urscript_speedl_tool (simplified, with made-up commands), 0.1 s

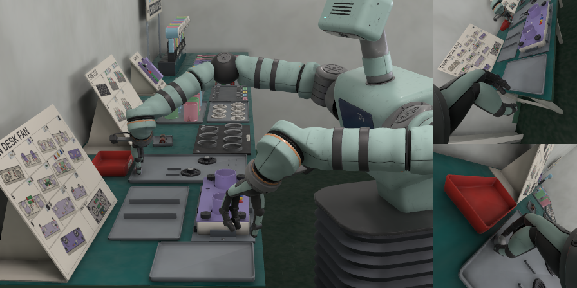R -237 601 1732, 0 100 0, -13 0 99, 8, tips 13 25 104, 13 54 105, 5 37 60. L 45 481 1048, 0 100 0, 74 0 -67, 31, tips 13 -18 104, 20 -61 106, 5 -62 105. Base. Camera 618, 0 29 96, 100 1 0

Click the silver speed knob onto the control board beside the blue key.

right: speedl(in_tool([0.000, 0.000, 0.000, 0.00, 0.00, 0.00]), a=5)
right: rq_move(255)
right: set_thumb([0.000, 0.000, 0.000])
right: set_index([0.000, 0.000, 0.000])
right: set_middle([0.000, 0.000, 0.000])
left: speedl(in_tool([0.000, 0.000, 0.000, 0.00, 0.00, 0.00]), a=5)
left: rq_move(156)
left: set_thumb([0.000, 0.000, 0.000])
left: set_index([0.000, 0.000, 0.000])
left: set_middle([0.000, 0.000, 0.000])
set_base([0.000, 0.000, 0.00])
